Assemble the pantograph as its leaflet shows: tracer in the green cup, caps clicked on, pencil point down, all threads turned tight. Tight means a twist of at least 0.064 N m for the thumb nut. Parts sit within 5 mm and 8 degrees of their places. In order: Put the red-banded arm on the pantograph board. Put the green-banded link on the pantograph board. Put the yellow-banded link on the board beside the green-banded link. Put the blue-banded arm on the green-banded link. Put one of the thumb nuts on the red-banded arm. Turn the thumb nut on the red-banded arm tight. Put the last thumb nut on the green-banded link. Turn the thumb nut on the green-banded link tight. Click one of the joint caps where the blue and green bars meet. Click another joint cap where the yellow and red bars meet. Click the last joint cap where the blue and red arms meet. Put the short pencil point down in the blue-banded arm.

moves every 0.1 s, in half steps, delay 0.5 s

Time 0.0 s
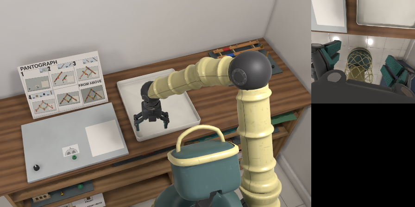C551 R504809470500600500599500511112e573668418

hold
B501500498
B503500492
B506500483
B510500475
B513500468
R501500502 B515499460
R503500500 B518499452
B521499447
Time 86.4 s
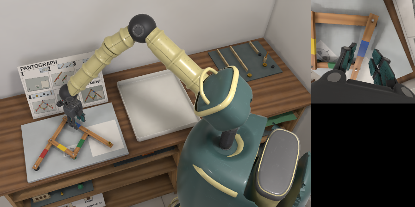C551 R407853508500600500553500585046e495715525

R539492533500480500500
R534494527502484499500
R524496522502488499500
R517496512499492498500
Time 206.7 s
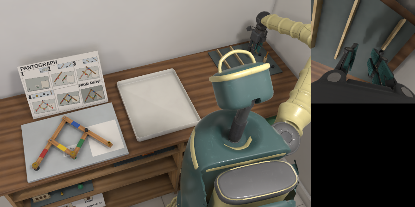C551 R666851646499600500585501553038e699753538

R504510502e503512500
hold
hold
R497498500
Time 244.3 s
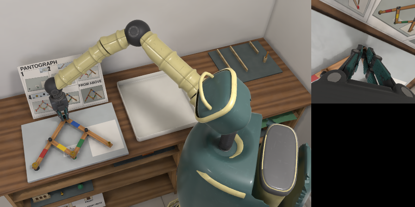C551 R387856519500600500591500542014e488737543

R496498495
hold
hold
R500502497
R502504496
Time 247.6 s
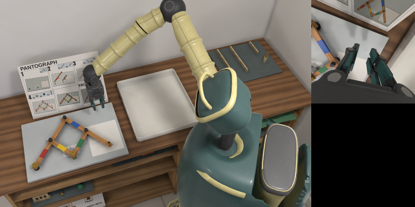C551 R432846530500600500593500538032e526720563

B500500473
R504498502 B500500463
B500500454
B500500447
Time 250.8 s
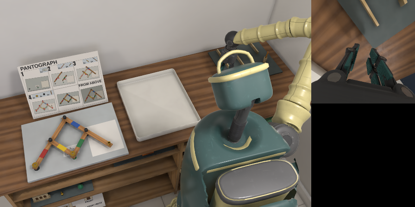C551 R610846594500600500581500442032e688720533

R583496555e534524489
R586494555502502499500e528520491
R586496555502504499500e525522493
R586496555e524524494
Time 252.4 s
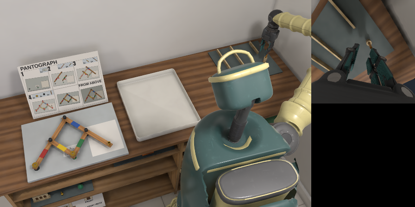C551 R677843639499600499577500436032e705739530

hold
hold
hold
hold
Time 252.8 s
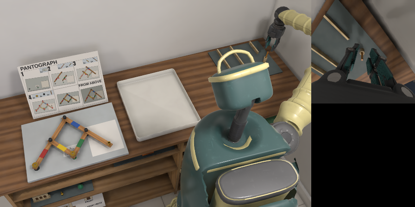C551 R686842645499600500576500435032e704743533

hold
hold
hold
hold
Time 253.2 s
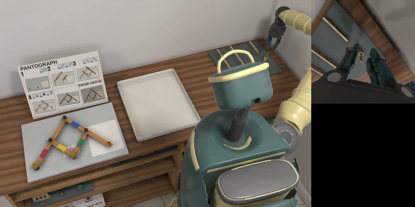C551 R687842645500600500576500435032e704743533

R495502494
R492508486
R491518485
R493524488
R497526492
R499524498
R499516498
R499508498
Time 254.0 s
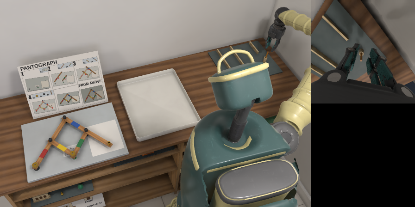C551 R686844643500600500576500435032e705743532

R499504498
hold
hold
R499498498500500500468
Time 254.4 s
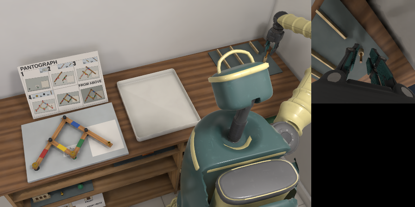C551 R685849642500600500576500435032e705745533

hold
hold
hold
hold
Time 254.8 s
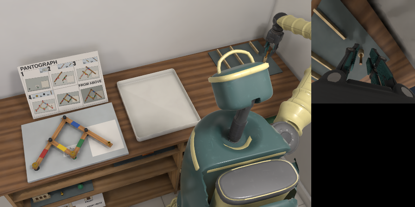C551 R685851642500600500576500435032e704745533

hold
hold
R500498500
R502498499e503504498
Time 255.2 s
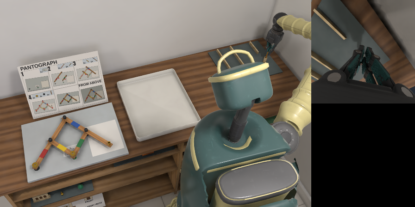C551 R685851642500600500576500435006e704745533

Re505504496
hold
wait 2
R499484498
R499466498
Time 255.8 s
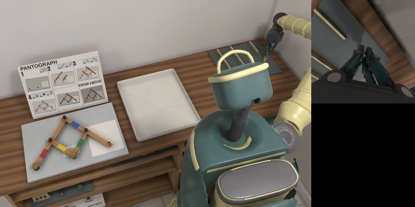C551 R685851642499600500576501435006e705746533

R499444498
R492432496e506474485
R471438479
R446454463
R424472451
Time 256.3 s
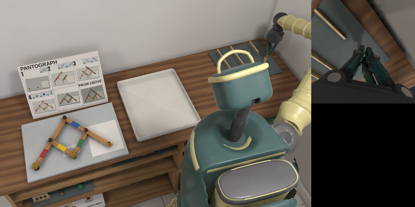C551 R686850642499600500576501435006e705745532

R413488441e505468481
R410496436e505474484
R410498436e500474487
R408500437e494476492
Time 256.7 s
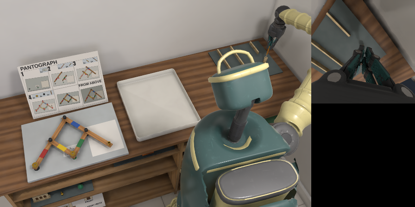C551 R682836639500600500576500435006e707737527

R406500438e486474495
R408500437e482472499
R407500436e480472500
R408500437e475474504
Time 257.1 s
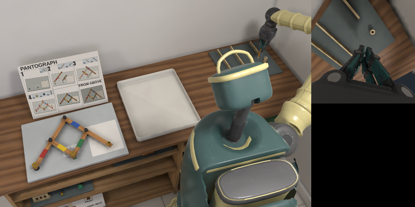C551 R665834628500600501576500435006e708731524

R408500437e472474506
R408500437e467474510
R408498437e461474512
R406498438e457474513
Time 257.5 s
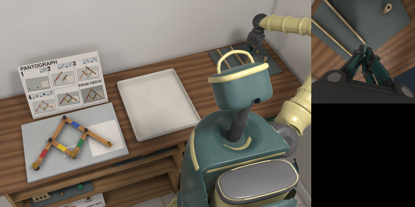C551 R643834613500600500576500435006e704723523

R408500437e453474514
R408500437e448474515
R408500437e444474516
R409500439e439474517
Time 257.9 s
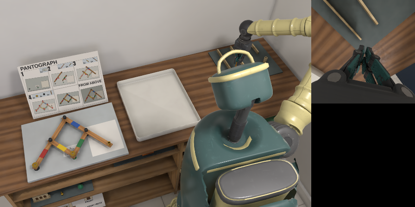C551 R623834599500600500576500435006e696717525

R409500439e437476516
R408500437e431476516
R408500437e428478515
R406500438e425478515
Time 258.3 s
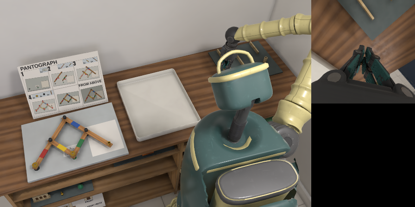C551 R603834585500600500576500435006e684710528

R409500439e421480513
R409500439e419482510
R410500436e417484507
R408500437e414484506
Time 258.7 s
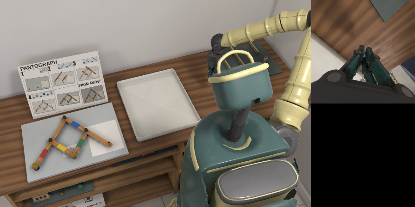C551 R583834571500600500576500435006e669704532

R409500439e411486503
R409500439e412490500
R408500437e411492496
R408500437e409494494
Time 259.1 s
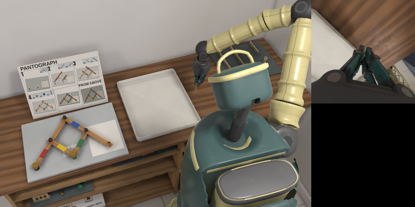C551 R563834558501600500576500435006e650699534

R409500439e410496492
R409500439e410498489
R409500439e411500486
R411500438e411502483
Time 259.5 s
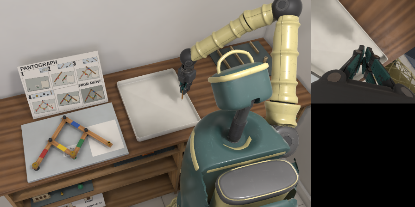C551 R543834544500600500576500435006e629696533

R409500439e414504481
R408500437e414506478
R411500438e416508477
R411500438e416510474
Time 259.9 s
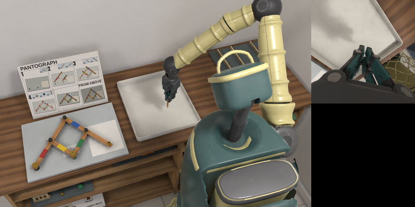C551 R525834532501600500576500435006e614695532

R411500438e419514471
R409500439e421516470
R409500439e421518467
R411502438e423520466
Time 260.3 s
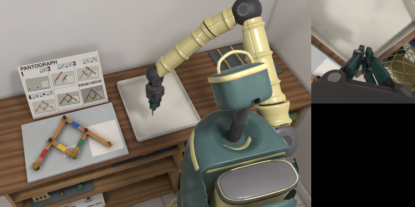C551 R503835516501600500576500435006e589696526

R412502439e426522464
R423500446e439528477
R433500453e456542502
R450500465e472550519
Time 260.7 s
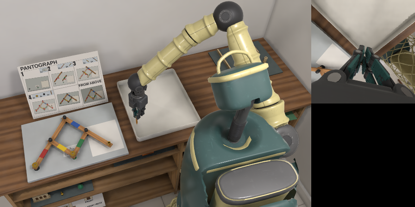C551 R483835503501600500576500435006e570700519

R464500477e483544521
R478500484e489526511
R487500490e491510502
Re496502498
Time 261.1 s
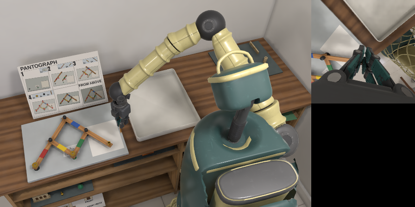C551 R464835490501600500576500435006e557707515

hold
hold
hold
hold
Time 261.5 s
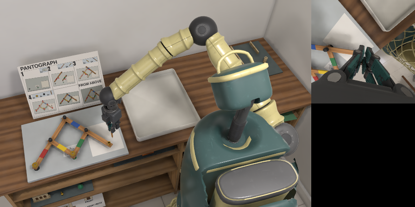C551 R457835485500600500576500435006e554713517

hold
hold
R501500502
hold
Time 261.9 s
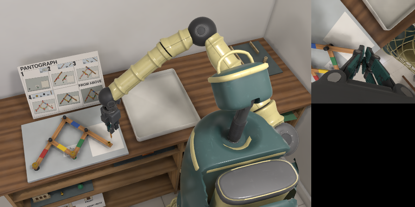C551 R457835485500600500576500435006e554713517

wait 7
R493502491e495512504
R485504481e490526510
R484514482e488536517
R487522487498500501500e487532513
R495528494e491530512
R499526498e495530514
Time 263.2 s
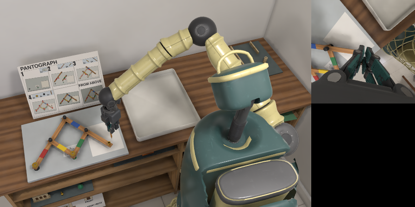C551 R456835484500600500576500435006e553714517

R502522499e498530517
R500518500e499526516
R499514498e497518510
R500510500
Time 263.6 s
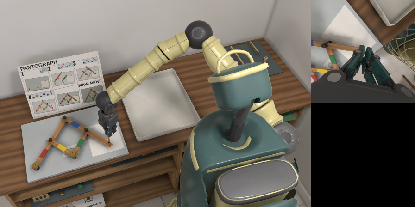C551 R454839481500600499576500435006e551720520

R502506499
hold
hold
R502508499
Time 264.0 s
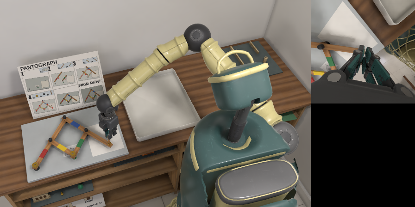C551 R454843481499600499576500435006e551726523

R502516499
R502518499
R502514499
R502512499
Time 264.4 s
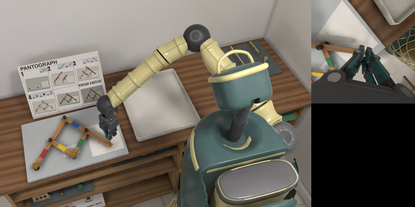C551 R454844481499600499576500435006e550727523

R502508499
R500504500
hold
hold
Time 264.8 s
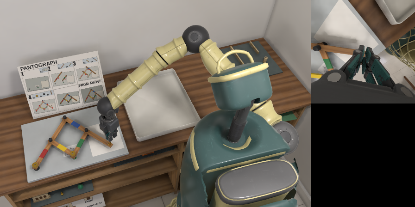C551 R454848481499600499576500435006e549728523

R500502500500500500524
hold
hold
hold
R500492500
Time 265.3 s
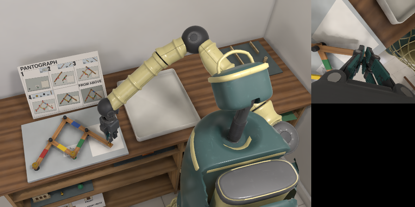C551 R454849481499600499576500435006e549729523

R500484500e506500505
R502466499
R502444499
R502426493e520464497
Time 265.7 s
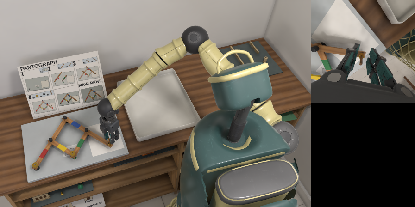C551 R454849481499600499576500435030e548729523

R505422484e522464496
R508428478499500498530e519464492
R509440475e514468489
R506456478e511474491
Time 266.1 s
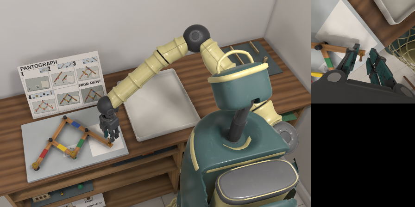C551 R454844481499600499576500435030e550727523

R505468484e508482494
R505478491e506490498
R504486495
R500492497
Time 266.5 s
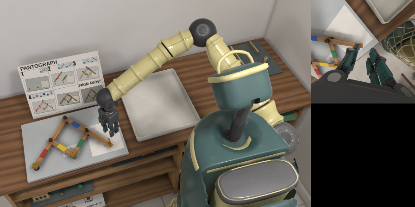C551 R456826477500600499576500435042e556717521

hold
hold
hold
hold
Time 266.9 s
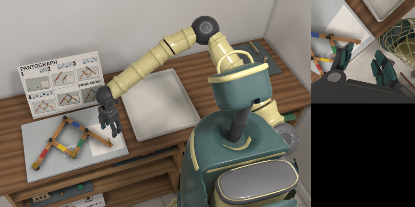C551 R457821474500600499576499435060e557714520

hold
hold
hold
hold
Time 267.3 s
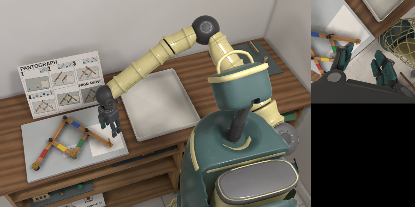C551 R457820474500600499576499435060e557714520

hold
hold
hold
hold
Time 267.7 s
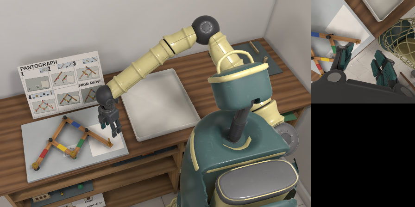C551 R457820474500600499576499435060e557714520

hold
hold
hold
hold
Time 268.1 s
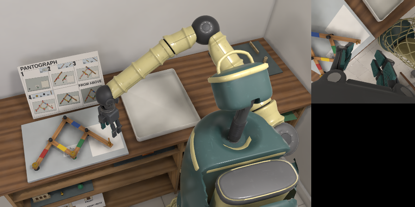C551 R457820474500600499576499435060e557714520

done
